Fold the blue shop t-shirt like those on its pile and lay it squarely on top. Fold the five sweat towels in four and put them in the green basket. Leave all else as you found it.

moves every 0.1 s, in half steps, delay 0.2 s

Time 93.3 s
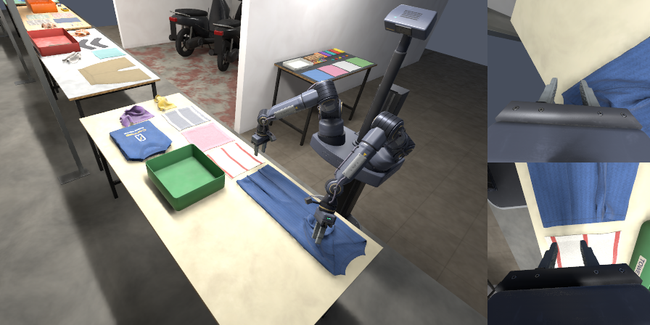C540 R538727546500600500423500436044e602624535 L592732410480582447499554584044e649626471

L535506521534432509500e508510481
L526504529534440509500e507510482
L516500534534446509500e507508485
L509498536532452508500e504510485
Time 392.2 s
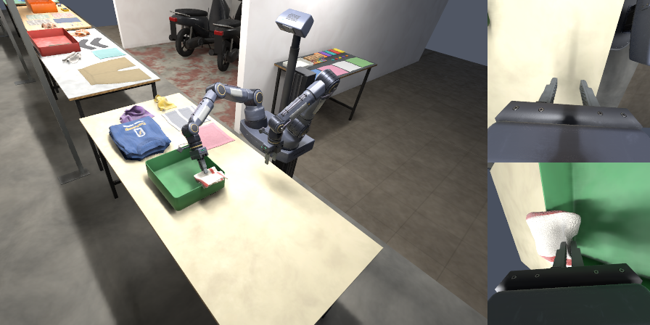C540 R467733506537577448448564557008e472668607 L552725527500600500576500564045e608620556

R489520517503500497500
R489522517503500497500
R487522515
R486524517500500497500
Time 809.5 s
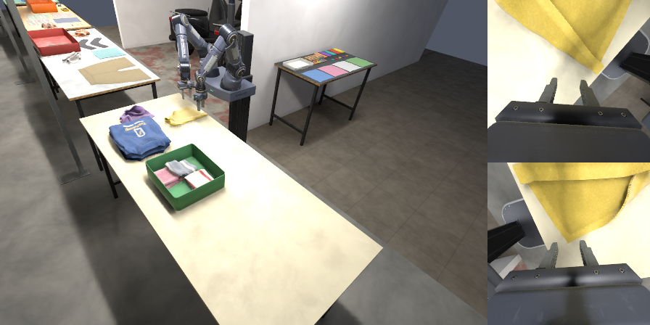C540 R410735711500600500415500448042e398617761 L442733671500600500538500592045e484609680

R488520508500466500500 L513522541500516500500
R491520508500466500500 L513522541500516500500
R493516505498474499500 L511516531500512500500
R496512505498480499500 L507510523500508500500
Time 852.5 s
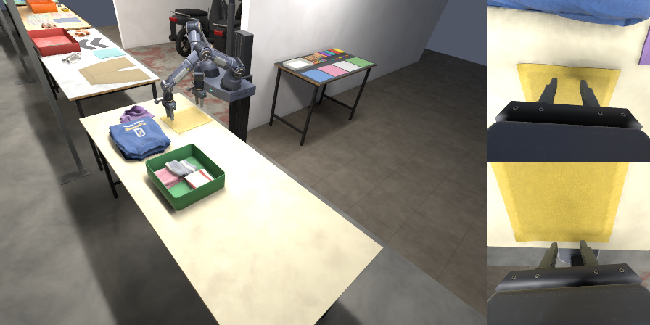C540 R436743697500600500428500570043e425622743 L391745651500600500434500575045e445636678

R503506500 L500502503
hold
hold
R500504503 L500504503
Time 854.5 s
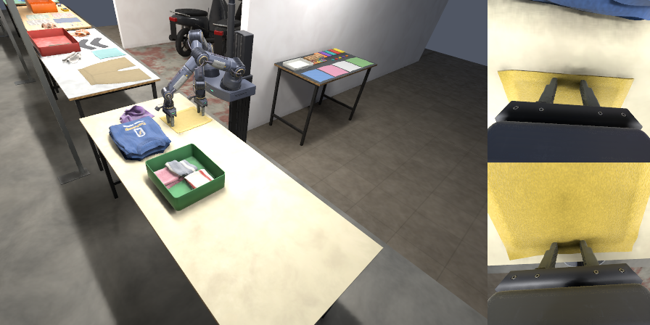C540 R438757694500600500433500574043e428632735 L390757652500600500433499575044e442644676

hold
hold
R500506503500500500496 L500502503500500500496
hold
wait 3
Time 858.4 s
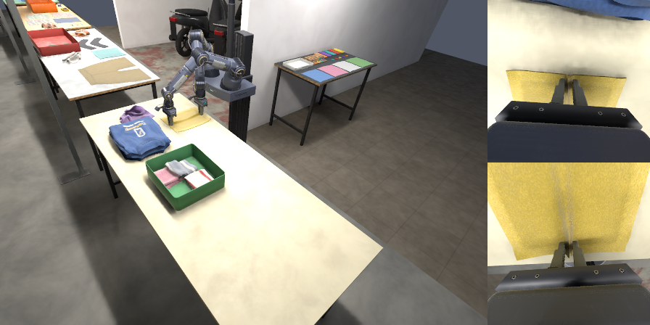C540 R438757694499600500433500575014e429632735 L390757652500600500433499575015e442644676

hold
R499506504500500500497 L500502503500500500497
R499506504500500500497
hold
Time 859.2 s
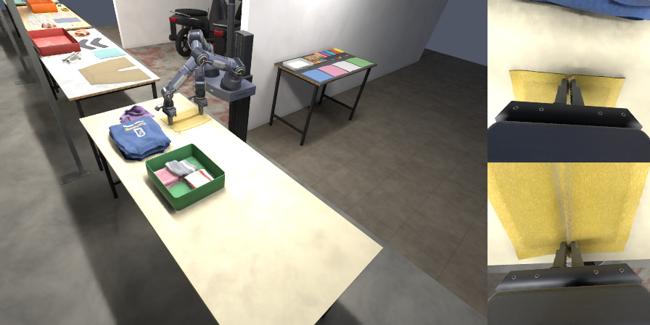C540 R438757694500600500433500574005e428632735 L390757652500600500433500575005e441644676

hold
hold
R502506504502500501490
hold
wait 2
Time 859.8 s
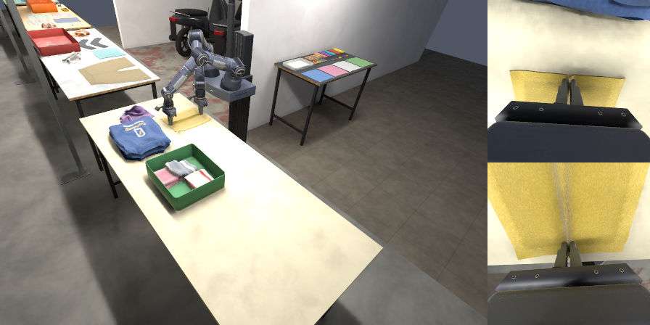C540 R438757694500600500433500574004e429632735 L390757652500600500433500574005e441644676

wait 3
R500500503 L500496503
R499494504 L500490503502500501500
R501482506502500501500 L499478504503500502500
R501470506503502502500e494484511 L499466507503500502500
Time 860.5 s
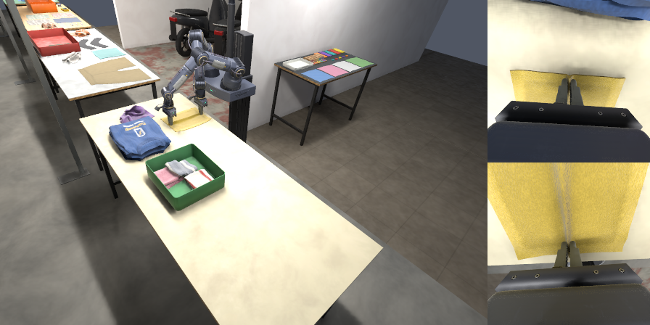C540 R437757694499600500433499574004e429632735 L390757652500600500433500575005e441644676

R499460507503502502500 L497456510503500502500
R495456509503500502500 L494454513503502502500
R494454511505500504500 L493454512505502504500
R493454512505500504500 L493452512505500504500
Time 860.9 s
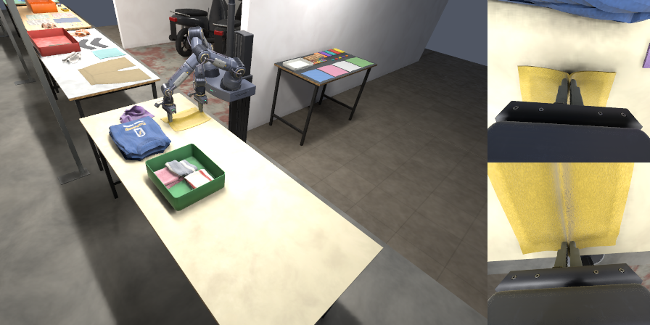C540 R437752695498600502434497575004e428628738 L390751653498600502433497575005e444640676

R493454515506502505500 L492454514506500505500
R493454515508502506500 L488454518508502506500
R490454515509502507500 L489454520509502507500
R489456517510502510500 L488454521508502509500
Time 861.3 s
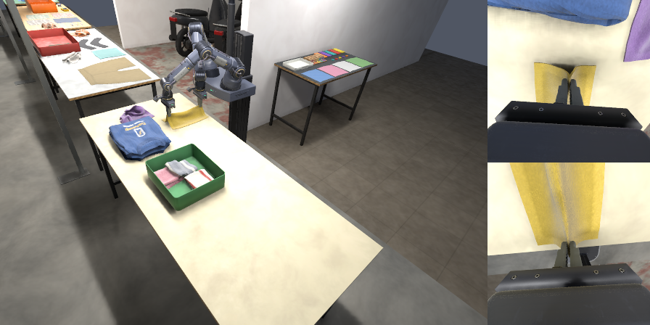C540 R436741698495600506434492575004e428622742 L388740656495600506434492575005e447634677

R489456520510502510500 L487456523510502510500
R488458521511502509500 L485458526511502509500
R483460525513502510500 L480462528511502509500
R480464528514502511500 L477466533513502510500
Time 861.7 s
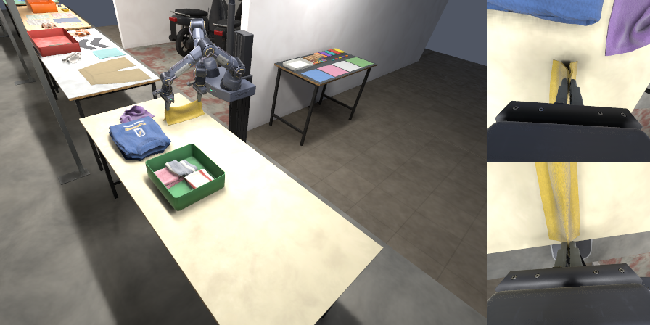C540 R433732701489599513436483575004e431617746 L385731660488598513436482575005e452630677

R480476532517502514500 L476476537517502514500
R480486532520504516500 L475486539522502517500
R483494528518502516500 L479494529519502515500
R488496521513502513500 L485496522514502511500
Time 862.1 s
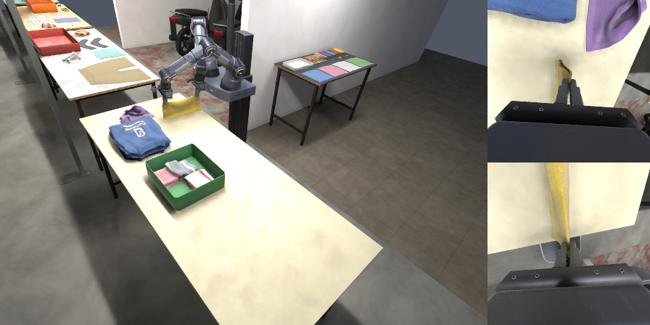C540 R429725707481595524439469573004e432615749 L380725666481595524439469573005e455628675

R494498513508500506500
L499498507
hold
hold
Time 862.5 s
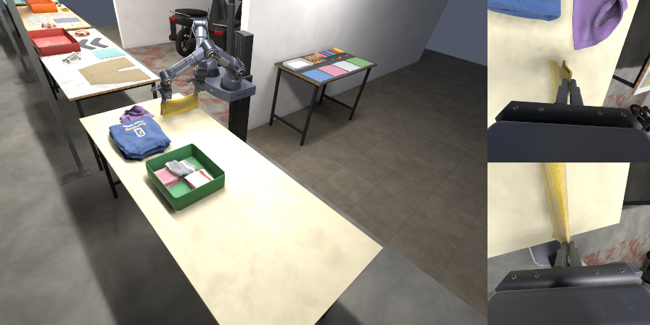C540 R427725710474591532443459571004e436616747 L377724670475591532443459571005e456631672

hold
hold
hold
hold
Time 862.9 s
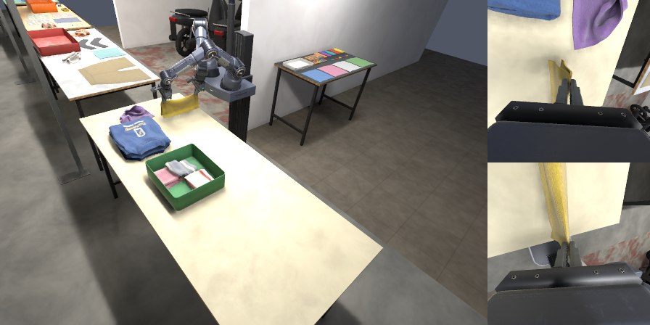C540 R427725710474591532442459571004e436616747 L377724670475591532443459571005e456630672

hold
hold
hold
R500506503502500501500 L500506503500500503500
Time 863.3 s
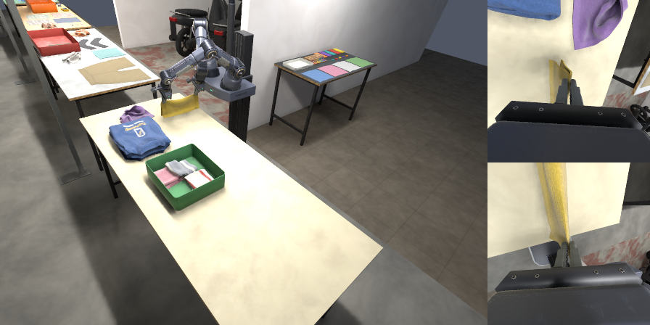C540 R427725710474591532442459571004e436616747 L377724670475591532443459571005e456630672

R502514501 L502514501502500504500
R504524495505500504500 L505522497505500504500
R509526489506500505500 L510524490506500505500
R515522484506500505500 L516522482506500505500
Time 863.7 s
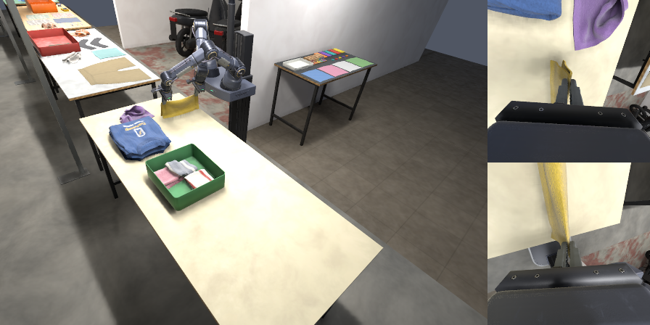C540 R427727709474591533443458570004e436618746 L378726670473591533443458571005e457631671

R522516479505500504500 L520516478506500505500
R523516477503500505500 L520514478505500504500
R520518478503500505500 L520516478505500504500
R518520481506500505500 L519520479506500505500
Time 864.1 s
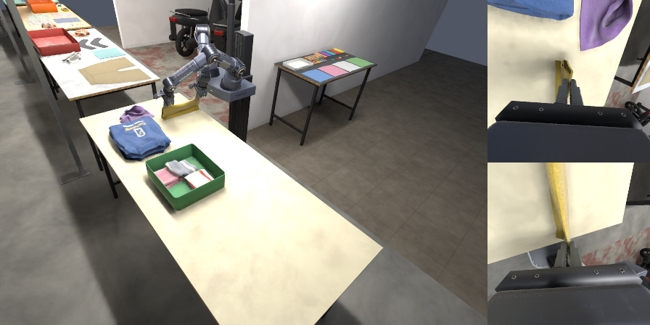C540 R431732705471588537444453569004e440624740 L381731665470588537445453569005e459635666

R518522481506500505500 L518524481506500505500
R518526481505500504500 L518524481505500504500
R516526482505500504500 L515522481505500504500
R516526482505500504500 L516526482505500504500
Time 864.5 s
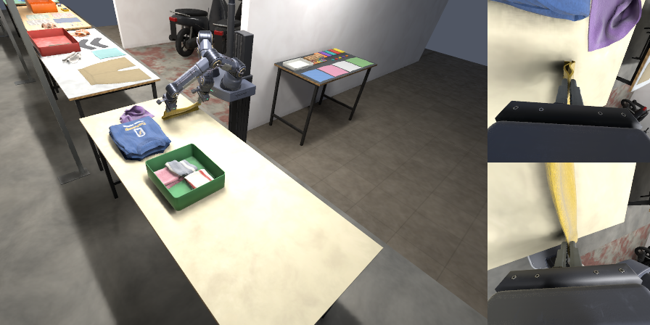C540 R435736700467586540446448566004e444633735 L385736660468586540446448567005e463640662

R516526482505500504500 L516528482505500504500
R516526482505500504500 L516526482503500505500
R516526482505500504500 L516526482505500504500
R515526484505500504500 L516524482505500504500
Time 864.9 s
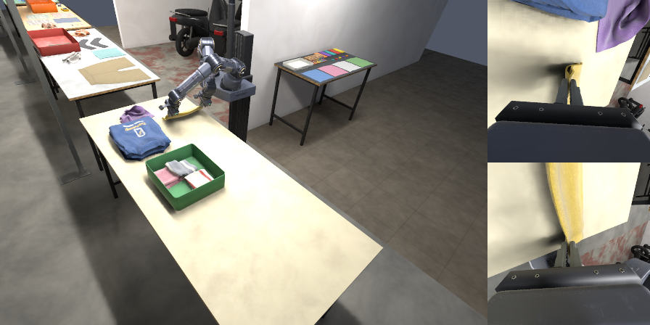C540 R438742696465583543448445565004e447642731 L389742656466583543448445565005e466645658

R516526482505500504500 L516526482505500504500
R516526482505500504500 L518524481506500505500
R516524482503500505500 L516524482506500505500
R515522484503500505500 L515520481
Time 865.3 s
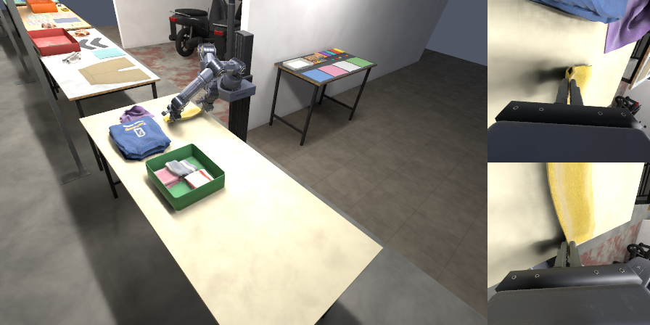C540 R442748691463581546449441563004e451653727 L392748652463581546449441563005e468651654

R514516486 L514516486
R510512490 L510510490
R508506493 L508506493502500501500
L504502498
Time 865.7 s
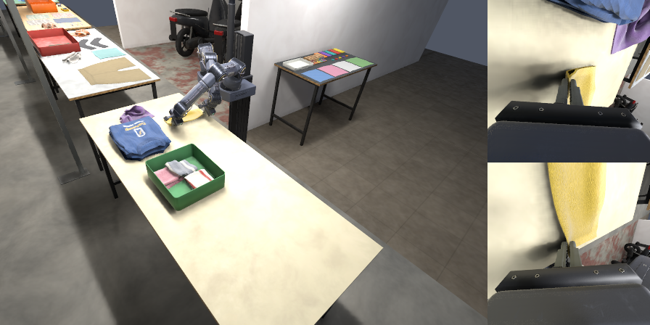C540 R445753688461579548451438561004e453664725 L395752648462579548451439562005e471657651

R502500501 L502500501
hold
hold
R496496505500500500510 L499496504500500500510
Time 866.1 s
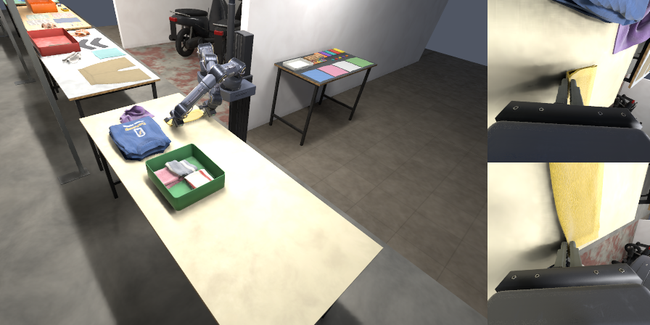C540 R446753687461579548451438561004e454667725 L396753647461578548451438561005e471658651

R495494506500500500516 L497494508500500500516
R497492508 L495492509
R497492508500500500520 L497492508500500500518
R497494508 L498494506
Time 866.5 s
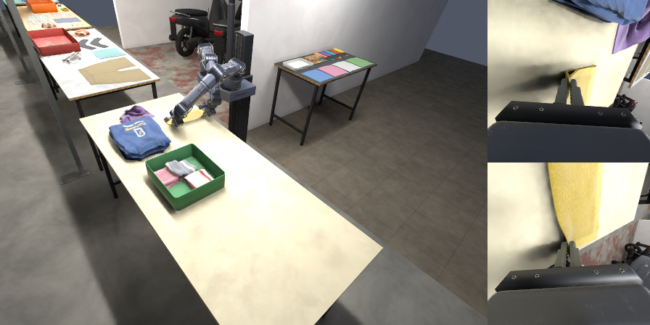C540 R445753687461579548451438561004e454666725 L395752647461578548451438561013e471658651

L499496504
R499498504
L500496503
hold
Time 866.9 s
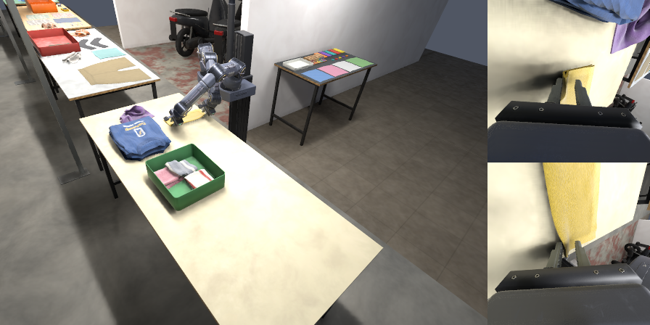C540 R444752688461579548451438561024e453664725 L395752648461578549451438561024e471657651

hold
R500498503
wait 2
R504496498 L504496498
R509492492 L509492492
R515486484 L515484481
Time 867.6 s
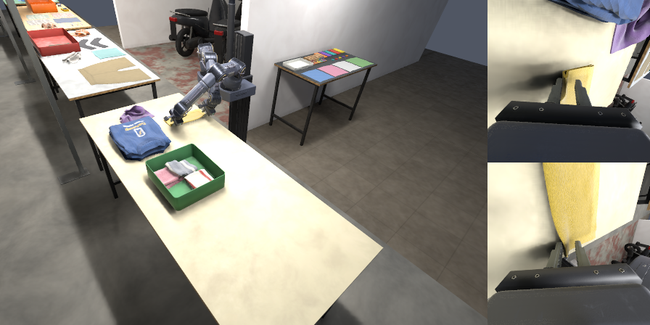C540 R444752688461579548451438561024e453664725 L395751648461578549451438561024e471657651

R518478481498500499503 L517476478497500500503
R514468486491500493500 L514468486489500494500
R508462493483500486505 L509462495481500485505
R503458500478500483500 L503458500478500483500
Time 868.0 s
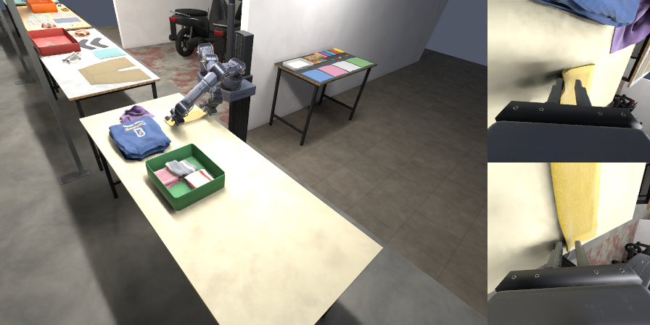C540 R447749684462579548450439562024e454667725 L398749644461579548451438561024e473655651

R500458503478500483500 L502456501478500483507e485446529
R500456503480500484500 L500458503480500484500
R501460506483500486503 L499462504483500486500
R499468504487500490500 L498468503487500490500
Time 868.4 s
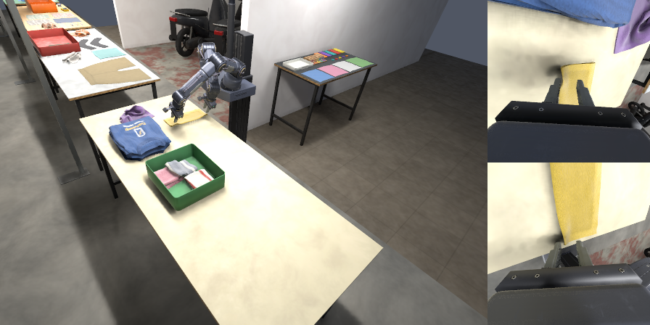C540 R448740683472590534444456570029e450649728 L399739643472590534444456570031e470643656

R499480504494500495500 L499478504492500494500
R500490503497500498500 L499488504
L500496503498500499500
L500498503
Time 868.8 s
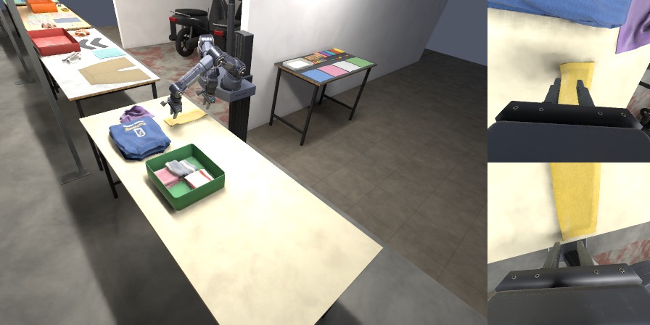C540 R448735684478594527441465573032e446638732 L398734644478594527441465573031e468636661

hold
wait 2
R496496505498496499500 L504496501498504499500
R491492508497492495503 L508494499498508499504
R483488515493488492500 L517488495496514499500
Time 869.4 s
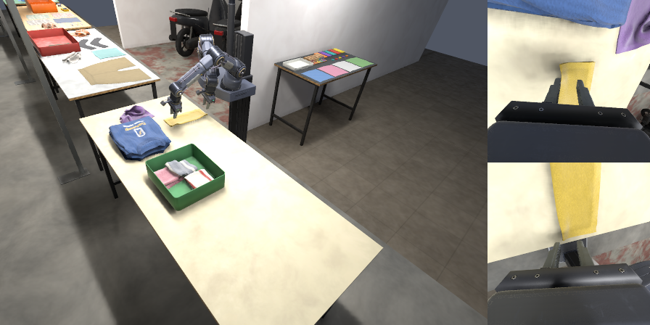C540 R448735684478594527441466573032e446637733 L398734644478594527441466573031e467635662

R476486517492482491505 L525486491494522498506
R471484520490476487500 L530484491492528497500
R470484522490472484507 L533484490492530497509
R467484522488472486500 L533484493492530497500
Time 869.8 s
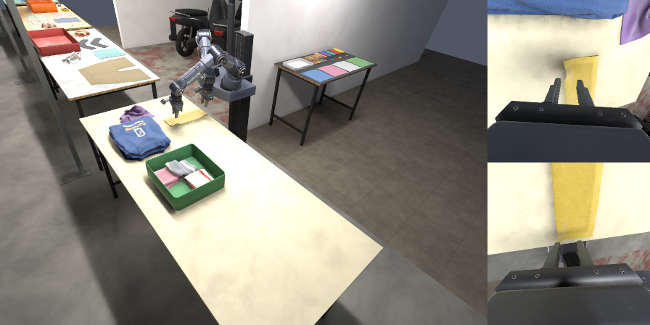C540 R444732686481596520431473567036e442631736 L403732642483595526451469581036e469634662

R467486522488472486500 L532484495492532497503
R468488521488470483500 L527488498492532497500
R467492520488470483505 L524492501492532497500
R468494518488470486500 L519494508493532499500
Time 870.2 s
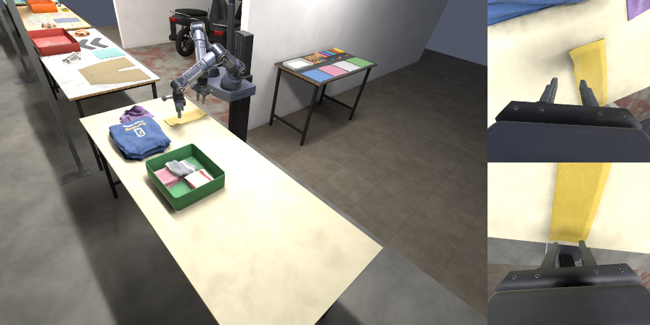C540 R437730690490599509416487553039e431621743 L409729640491597524470475592043e471632662

R469496516489470489500 L517496511493532502503
R469498516491470493500 L516500512493532505500
R470500515491468495500 L514500514494532508500
R472500513492466497500 L513500516495530509500
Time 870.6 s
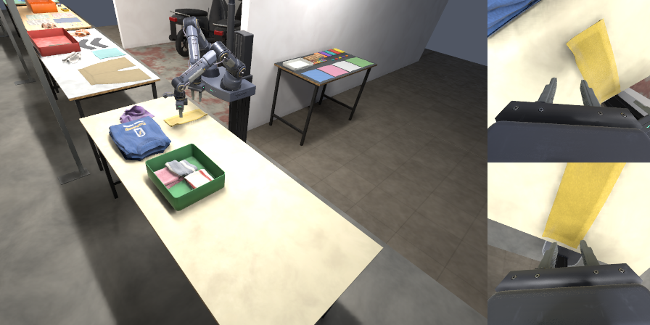C540 R430729693499600499406500533044e419617749 L413728641496598520493480598046e473630663

R470502515493466499503 L512502517497530510500
R469504516493468499500 L510504516497530508500
R469504516491468498505 L512504517497532508503
R469504514491466498500 L512504517495532509500
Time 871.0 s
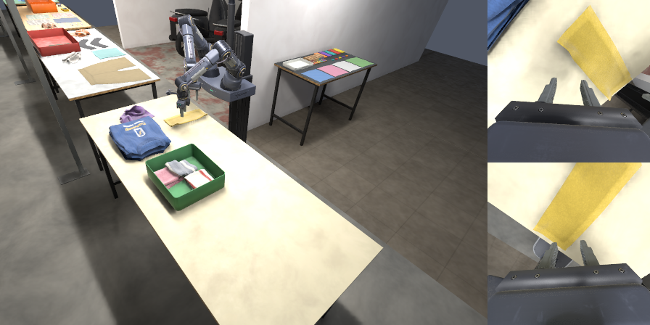C540 R424729696502600494400502508044e410616754 L416729644494598518517483597046e477627663

R467504512490466500500 L514506518495532509504
R470506512491466498500 L512506520495532509500
R470508512491466498500 L509506520497532510500
R473508509491466498500 L509506520498532509500
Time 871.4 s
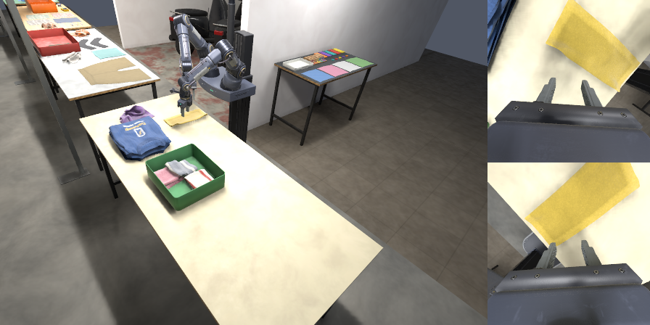C540 R418730698505599489401503487049e402616758 L418730647492598517537487592050e480626663

R474508507490468500503 L511506519497530508500
R475508506492466501500 L509508517495530509500
R478508503493466499505 L508508519495532509504
R481510498491466498500 L506508518495532509500
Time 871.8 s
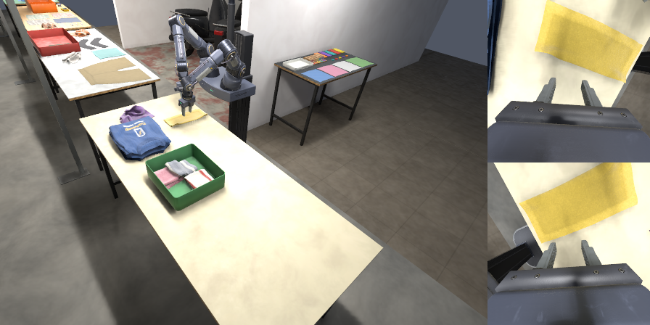C540 R411733700510598484409502459049e392619763 L420732651489598517560493579050e484626663

R483514492490468497500 L507512521497530508506
R485526478487480494500 L504524534498518506500
R484540462485490490503 L502538550499508502504
R491548450484496488500 L495546555
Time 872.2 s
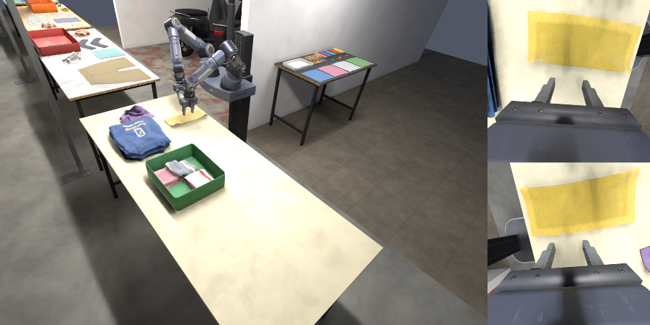C540 R407735698516597480421500439054e384624766 L422735655487598516577500564056e486626662

R499548446486500489500 L491548554500500500500
R505538455489502491500 L491538541
R508524471492500494500 L493526528
R506510487 L498512516
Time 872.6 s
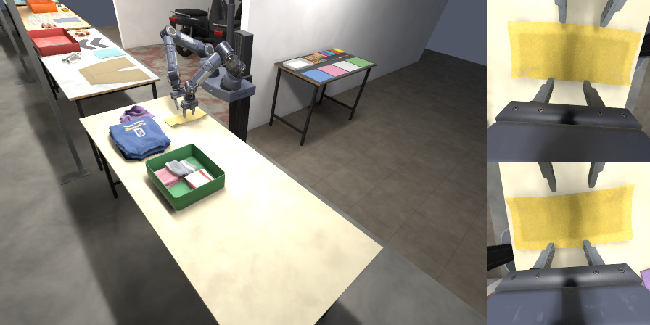C540 R405744688523593472423500437057e376638762 L420744664487598516578500563058e481629661

R502502497 L499502507
hold
R500500503
hold
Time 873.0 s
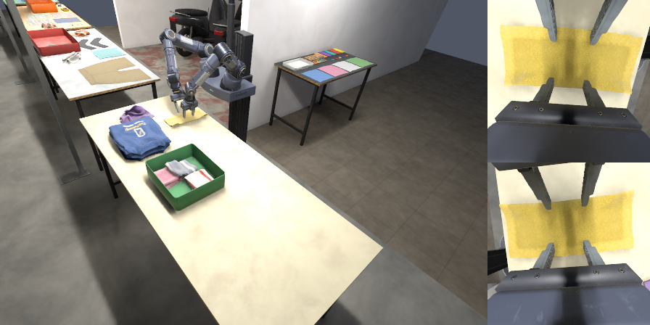C540 R407748684526591469423501437057e375643759 L419747668487598516578500563058e478630661

R500502503 L500504503
R500506503 L500508503
R500510503 L500512503
R502512501 L500512503
R502514501 L500514503
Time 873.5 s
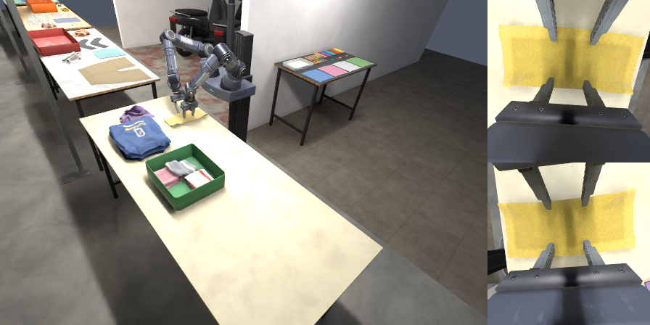C540 R406749684526591469423501437057e375643759 L419749668487598516578500563058e477631661

R502516501 L499516504
R500516503 L499518504
R500516503 L499516504
R499514502 L499514502
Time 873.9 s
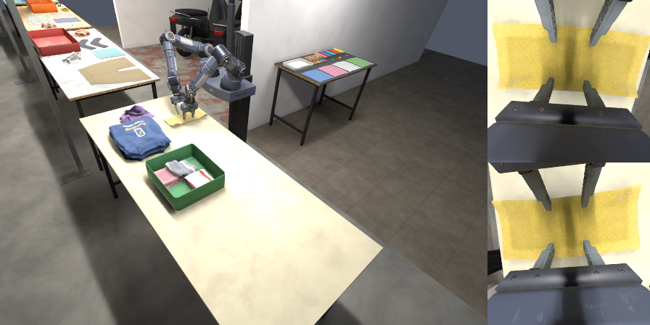C540 R407753684526591469423501437057e375645758 L419752668487598516578500563058e476633660

R502514501 L499514502
R502512501 L500512503
R500510503 L500510503
hold
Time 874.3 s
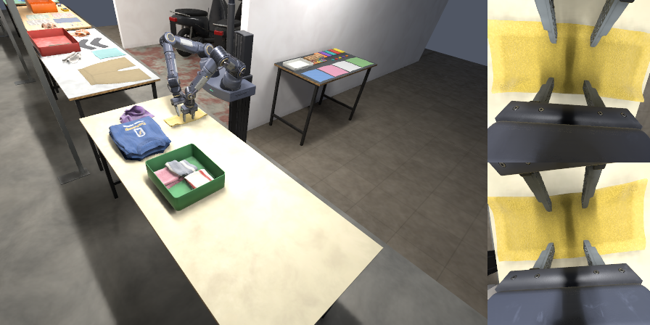C540 R407756684526591469423500437057e375647757 L419756669487598516578500563058e474635659

L500504503
hold
hold
R500508503502500501496 L500504503500500500496
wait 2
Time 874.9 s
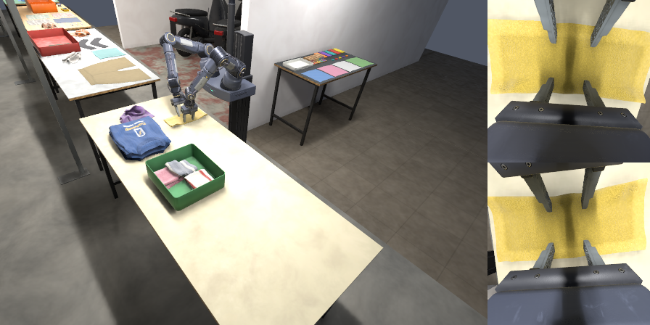C540 R406756684526591468422500437057e374648757 L419756669487598516578500563058e473636659

R500506503500500500500
hold
hold
R502508504500500500496 L502504504500500500496
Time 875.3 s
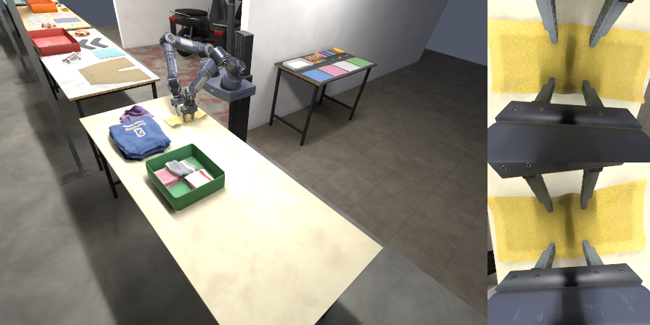C540 R406756684526591468422500437054e375648756 L418756669487598516578500563054e473636659

hold
hold
hold
R502508504502500501496 L503504502500502500496
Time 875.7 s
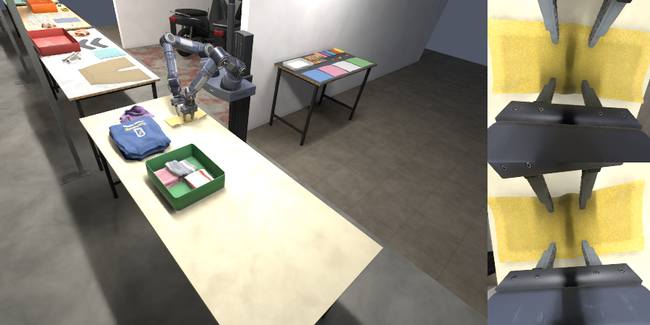C540 R406756684526591468422500437050e375648757 L418756669487598516578500563050e473636659

hold
L502504501500500500500
hold
R502506504501500498496 L502504501500500500496
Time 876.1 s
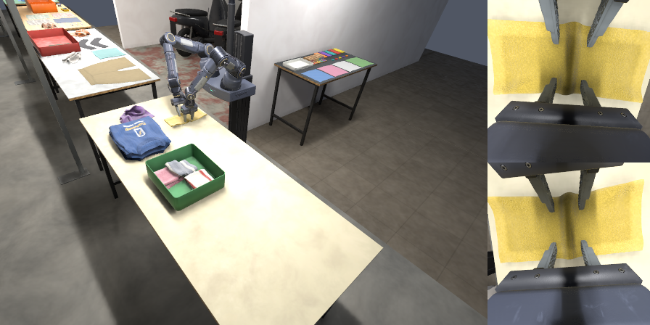C540 R406756684525591468422499437047e375647756 L418756669487598516578500563047e473636659

hold
R500508503
R500508503502500501500
R502508504502500501495 L503504502500500500496
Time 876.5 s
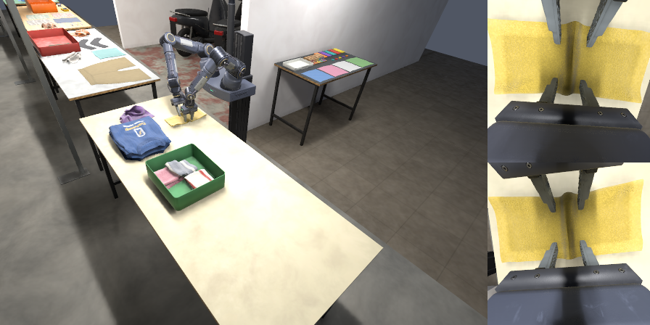C540 R406756684526591468422500437043e374648757 L418756669487598516578500563043e473636659

hold
hold
hold
R502506504500500500497 L503504502500500500496
R502506504500500500497
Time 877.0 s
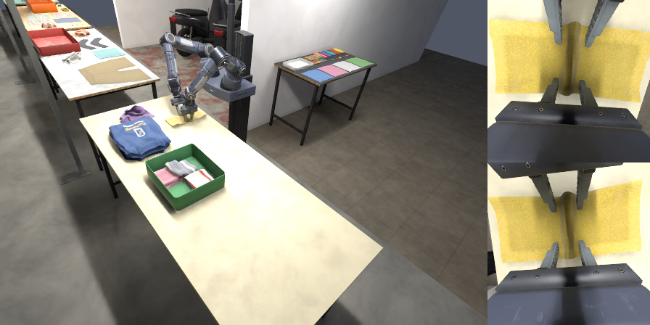C540 R406756684526591468422500437039e375648756 L418756669487598516578500563039e473636659

hold
hold
R500508503502500501495 L502504501500500500496
hold
hold
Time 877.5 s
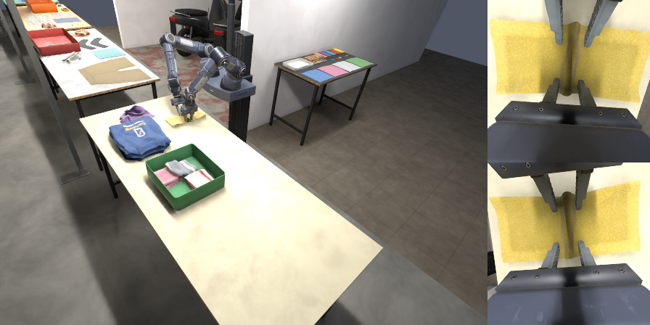C540 R406756684526591468422500437036e375648757 L419756669486598516578500563036e473636659

hold
R502508504501500498496 L500504503500500500496
hold
hold
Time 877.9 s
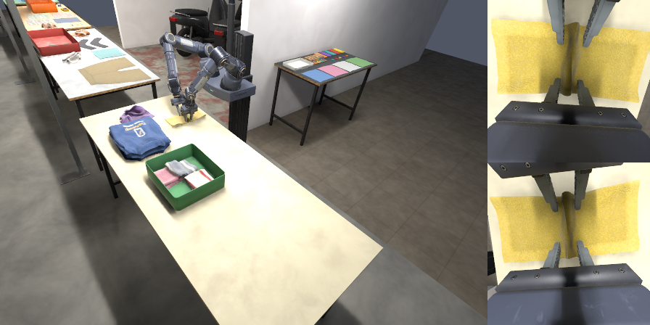C540 R406756684525591468422500437029e375647756 L418756669486598516578500563029e473636659

L503504502
R502508504502500501495 L503504502500500500496
hold
hold
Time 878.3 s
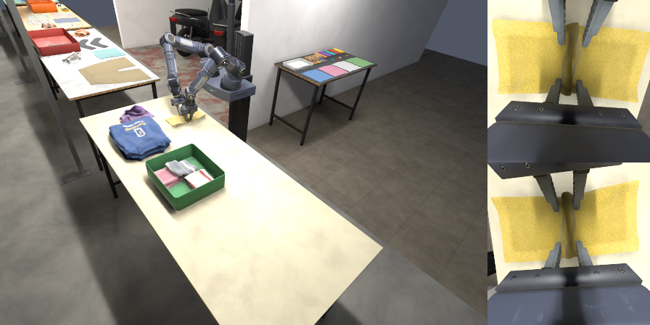C540 R406756684526591468422500437026e375648757 L418756669486598516578500563026e473636659

hold
R502508504500500500495 L502504501500500500495
hold
hold
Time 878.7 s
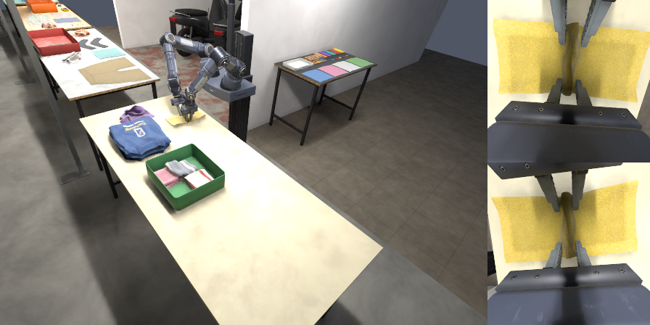C540 R406756684525591468422500437026e375648756 L418756669486598516578501563026e473636659

hold
R499508504503500500495 L502504501500500500496
hold
hold
